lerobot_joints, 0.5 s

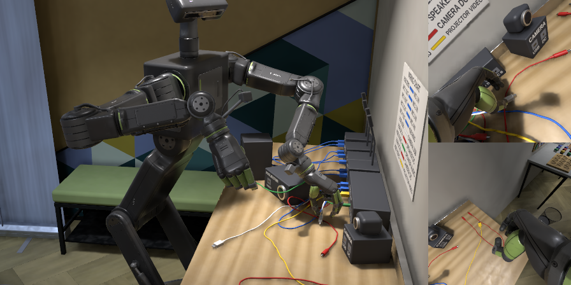R joints 111 95 -100 125 -108 72 -82, 424 -392 289, 28 46 -84, 60 -77 -22, 8, tips 18 31 106, 18 64 108, 6 44 74, -10 40 66, -21 39 60. L joints 79 14 -115 95 -151 72 -67, 506 4 39, 11 -4 -99, -99 -11 -11, 30, tips 15 -25 124, 24 -69 126, 7 -69 126, -10 -40 66, -21 -39 59. Torso joints 461. Base. Camera 846 -1393 794, -44 83 -35, 89 46 0
{"right_j1.pos": 111.4, "right_j2.pos": 94.7, "right_j3.pos": -99.5, "right_j4.pos": 124.8, "right_j5.pos": -108.1, "right_j6.pos": 72.4, "right_j7.pos": -82.2, "right_grip.pos": 8, "right_thumb_x.pos": 17.8, "right_thumb_y.pos": 30.6, "right_thumb_z.pos": 106.3, "right_index_x.pos": 17.6, "right_index_y.pos": 63.7, "right_index_z.pos": 108.1, "right_middle_x.pos": 6.3, "right_middle_y.pos": 43.5, "right_middle_z.pos": 74.0, "right_ring_x.pos": -10.0, "right_ring_y.pos": 40.1, "right_ring_z.pos": 65.7, "right_little_x.pos": -21.4, "right_little_y.pos": 39.4, "right_little_z.pos": 59.5, "left_j1.pos": 79.2, "left_j2.pos": 13.8, "left_j3.pos": -114.9, "left_j4.pos": 95.4, "left_j5.pos": -150.9, "left_j6.pos": 71.6, "left_j7.pos": -66.9, "left_grip.pos": 31, "left_thumb_x.pos": 14.6, "left_thumb_y.pos": -24.7, "left_thumb_z.pos": 124.4, "left_index_x.pos": 23.9, "left_index_y.pos": -69.1, "left_index_z.pos": 125.6, "left_middle_x.pos": 6.7, "left_middle_y.pos": -69.3, "left_middle_z.pos": 125.7, "left_ring_x.pos": -10.2, "left_ring_y.pos": -39.8, "left_ring_z.pos": 65.5, "left_little_x.pos": -21.1, "left_little_y.pos": -38.6, "left_little_z.pos": 59.1, "t1.pos": 461.1, "forward.pos": 0.0, "left.pos": 0.0, "turn_left.pos": 0.0}

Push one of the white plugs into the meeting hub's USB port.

{"right_j1.pos": 111.4, "right_j2.pos": 94.6, "right_j3.pos": -99.5, "right_j4.pos": 124.9, "right_j5.pos": -108.2, "right_j6.pos": 72.5, "right_j7.pos": -82.1, "right_grip.pos": 8, "right_thumb_x.pos": 17.7, "right_thumb_y.pos": 30.8, "right_thumb_z.pos": 106.3, "right_index_x.pos": 17.5, "right_index_y.pos": 63.4, "right_index_z.pos": 108.1, "right_middle_x.pos": 6.2, "right_middle_y.pos": 43.7, "right_middle_z.pos": 74.3, "right_ring_x.pos": -10.2, "right_ring_y.pos": 39.8, "right_ring_z.pos": 65.9, "right_little_x.pos": -20.7, "right_little_y.pos": 39.5, "right_little_z.pos": 58.8, "left_j1.pos": 74.6, "left_j2.pos": 7.8, "left_j3.pos": -120.0, "left_j4.pos": 96.1, "left_j5.pos": -163.4, "left_j6.pos": 84.7, "left_j7.pos": -56.7, "left_grip.pos": 31, "left_thumb_x.pos": 14.7, "left_thumb_y.pos": -24.5, "left_thumb_z.pos": 124.4, "left_index_x.pos": 24.0, "left_index_y.pos": -69.2, "left_index_z.pos": 125.6, "left_middle_x.pos": 6.7, "left_middle_y.pos": -69.3, "left_middle_z.pos": 125.7, "left_ring_x.pos": -9.9, "left_ring_y.pos": -39.9, "left_ring_z.pos": 65.3, "left_little_x.pos": -21.0, "left_little_y.pos": -38.4, "left_little_z.pos": 58.6, "t1.pos": 461.1, "forward.pos": 0.0, "left.pos": 0.0, "turn_left.pos": 0.0}
